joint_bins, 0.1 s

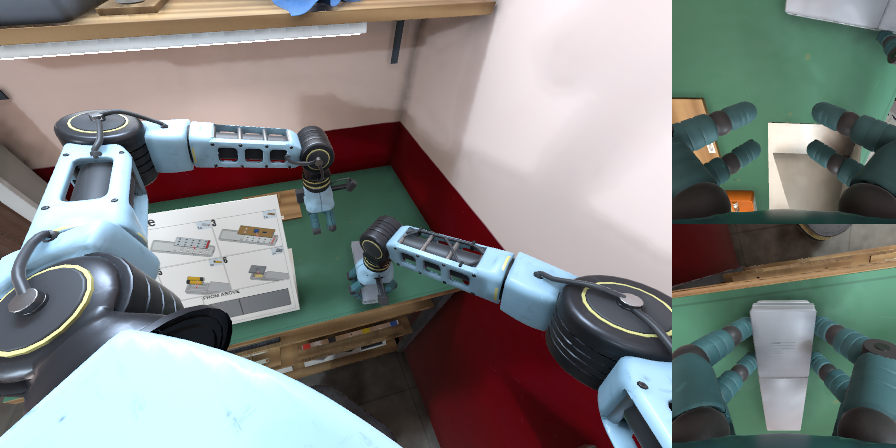R joints 78 -10 -111 68 85 -68 -47, 404 112 23, 1 1 -100, -62 78 0, 45, tips 18 -31 130, 19 30 130, -19 30 130, -19 -31 130. L joints 93 65 -105 108 -93 78 -90, 446 290 131, 0 0 -100, -69 -72 0, 39, tips 19 28 112, 19 -27 112, -19 -27 112, -19 28 112. Torso joints 731. Base. Head 31 50. Camera 117 41 626, 54 33 -77, 52 -85 0

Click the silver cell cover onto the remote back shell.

129 128 129 130 128 127 129 115 127 126 128 128 130 128 128 130 128 128 126 128 128 128 128 129 128 128 129 90 128 128 128 128 128 128 128 128 128 128 128 128 128 128 128 128 128 128
